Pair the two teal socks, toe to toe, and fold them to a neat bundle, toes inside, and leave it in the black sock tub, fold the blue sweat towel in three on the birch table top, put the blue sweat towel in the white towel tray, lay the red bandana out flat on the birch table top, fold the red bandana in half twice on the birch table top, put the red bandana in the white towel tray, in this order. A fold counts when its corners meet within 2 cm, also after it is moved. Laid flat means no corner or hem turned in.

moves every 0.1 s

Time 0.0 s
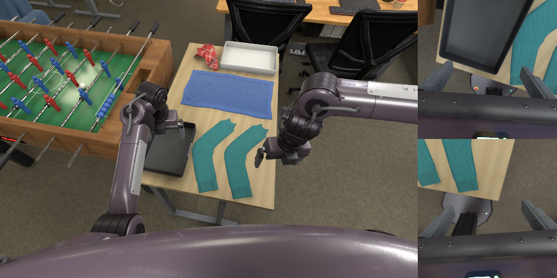C558 R554647318500600500600500508110e616552288 L462659349500600500600500508110e453619261

R499499499 L499499499
B500498502
B500493506
B499486511
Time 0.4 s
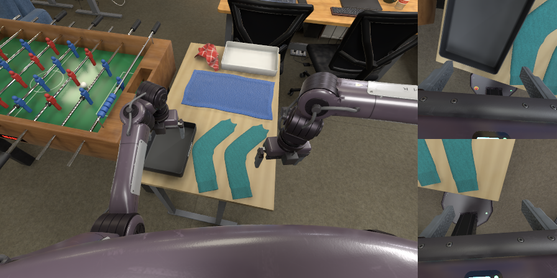C558 R555647318500600500600500508110e617552288 L462659349500600500600500508110e454619261

B498479516
B498473522
B499466527
B499461531
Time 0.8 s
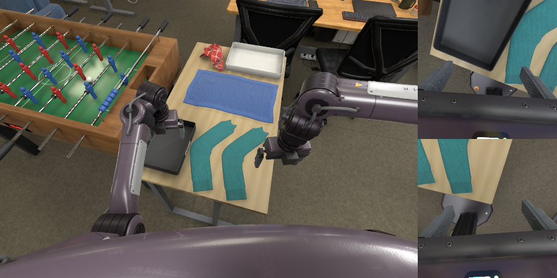C558 R555647318500600500600500508110e615552287 L462658349500600500600500508110e452619262

B498456535
B498452539
B498448542
B498444545
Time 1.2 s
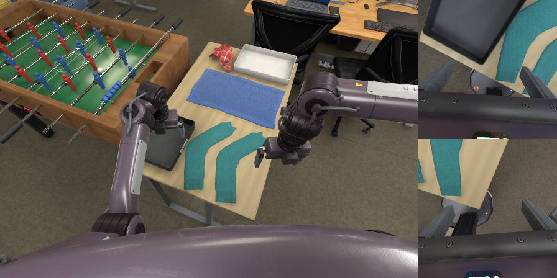C558 R554647318500600500600500508110e615552286 L462658349500600500600500508110e452619262

B498442547
B499441548
B499439549
B498439549
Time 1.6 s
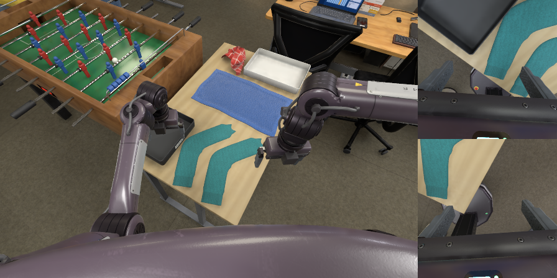C558 R554647318500600500600500508110e614552286 L462659349500600500600500508110e451619262

B498441548
B498442547
B499444545
B498447543
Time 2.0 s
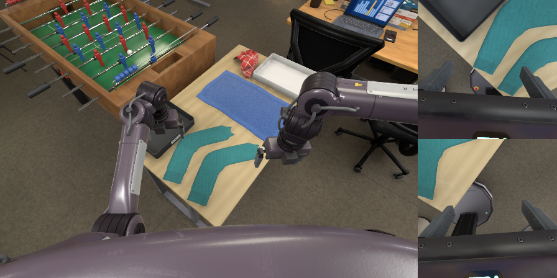C558 R554647318500600500600500508110e614552287 L462658349500600500600500508110e451619262

B498451540
B498455536
B499460532
B499466528
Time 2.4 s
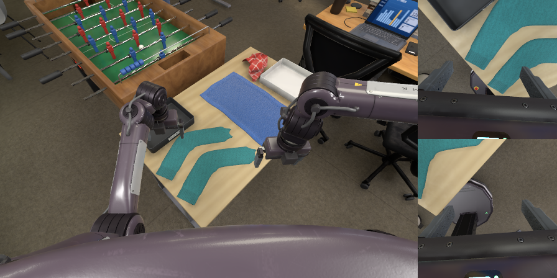C558 R554647318500600500600500508110e614552287 L461658349500600500600500508110e451619261

B499471523
B498478518
B499485513
B499491507
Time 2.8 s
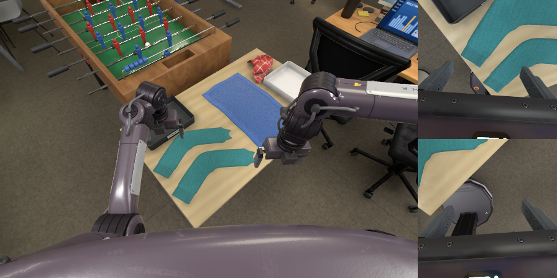C558 R554647318500600500600500508110e615552288 L461658349500600500600500508110e452619261

B500496504
B503495508
B507488517
B511479528
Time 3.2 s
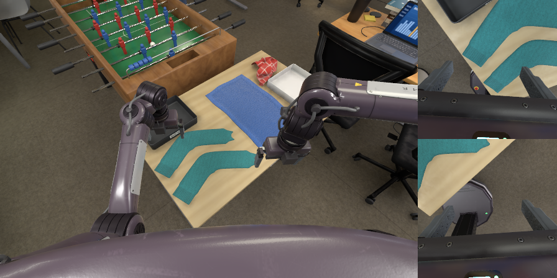C558 R555647318500600500600500508110e617552288 L463659349500600500600500508110e454619262

B515472539
B520466548
B523461555
B525456562
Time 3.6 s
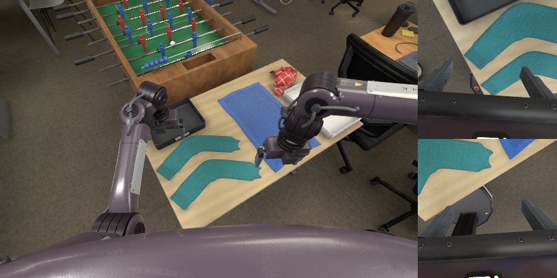C558 R554647318500600500600500508110e615552285 L462659349500600500600500508110e452619261

B528452569
B531450573
B532448576
B532447577
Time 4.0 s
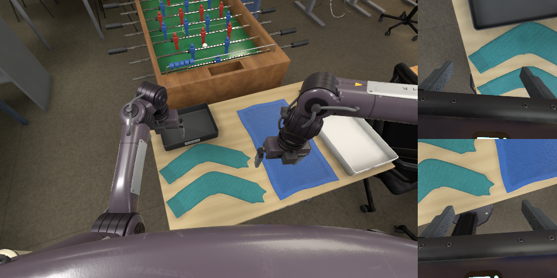C558 R554647318500600500600500508110e615552284 L462658349500600500600500508110e451619261

L499500499 B533446578
B533447577
B531449574
B529452570
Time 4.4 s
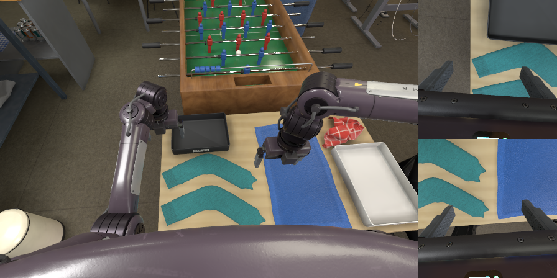C558 R554647318500600500600500508110e614552284 L462659349500600500600500508110e451619260

B527455566
B524460559
B521464551
B517470542
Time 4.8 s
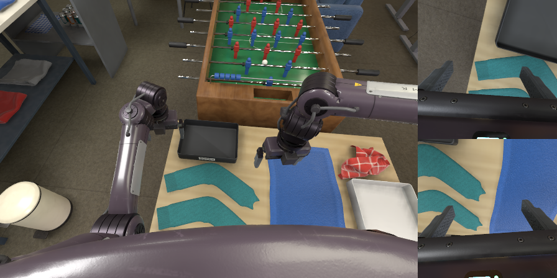C559 R554647317500600500600500508110e615552285 L461659348500600500600500508110e452619260

B513477533
B509484523
B504491512
hold
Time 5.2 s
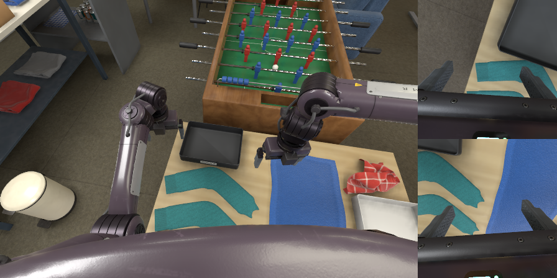C559 R554647317500600500600500508110e615552287 L461659348500600500600500508110e453619259

hold
hold
hold
hold
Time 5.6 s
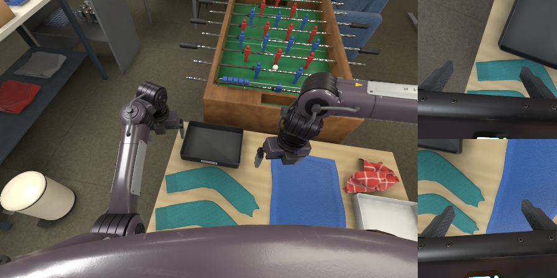C558 R554647318500600500600500508110e616552289 L462658349500600500600500508110e454619261

hold
hold
hold
hold
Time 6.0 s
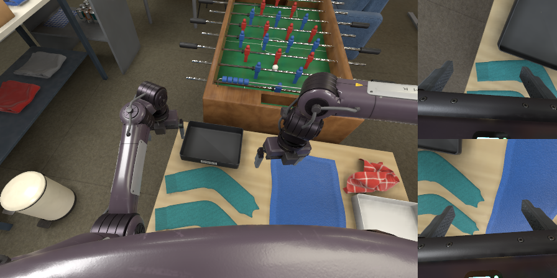C558 R554647318500600500600500508110e616552288 L462658349500600500600500508110e453619261

hold
R497506495500504500460 L499505495500500500460
R495515491500509500460 L498511489500499499460
R492526485501515501460 L496519481500498499460
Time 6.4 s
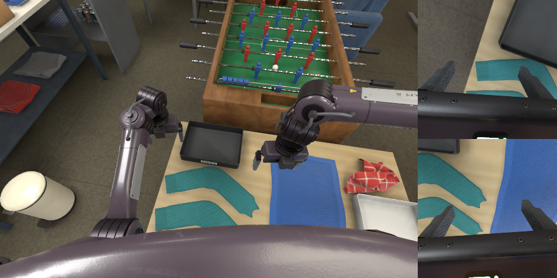C558 R553652315499600500600501498109e616553288 L462662345501600500600499509097e453620258

R489535480501520501500 L495525476501498499460
R488540477501523501460 L495529473501498498460
R488539478501523501460 L495529473500498498464
R489531483501518501467e498534492 L496523479500498499500
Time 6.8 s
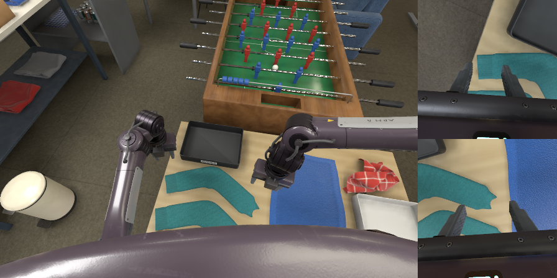C558 R548669306498600501594502466070e613563290 L460675335503600500599497512040e451623247

R492522488501513501500e503543479 L497516485
R495519489501511501500e504543472 L497514487500499499500
R496518489501511501500e501538472 L498514487500498499500
R494521486500512501500e498537471 L498515485
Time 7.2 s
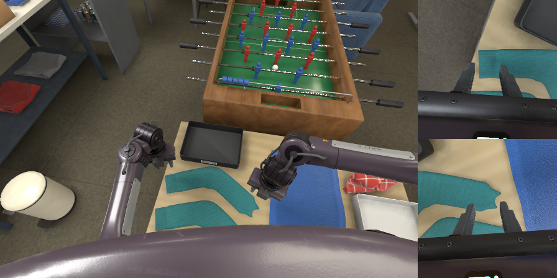C558 R546678302497600503586504449040e614581280 L459681329503600501599496515039e449624240

R492527484500515501500e495538469 L496519481500499499500
R491529483500517501500e494533470 L495521480500498499500
R493524486501514501500e495522477 L496518483500498499500
R495517489501510501500e496513485 L498513488
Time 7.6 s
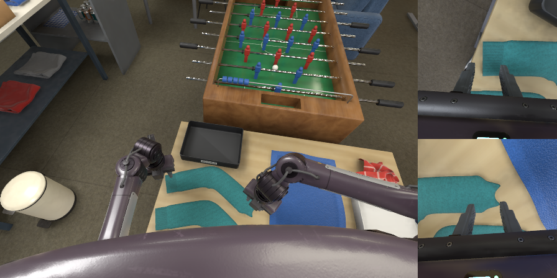C558 R543689296497600503573505432040e612594268 L458690322505600501598495517039e447625234

R497509494 L499507494
R498502498500502500500
hold
R499499499
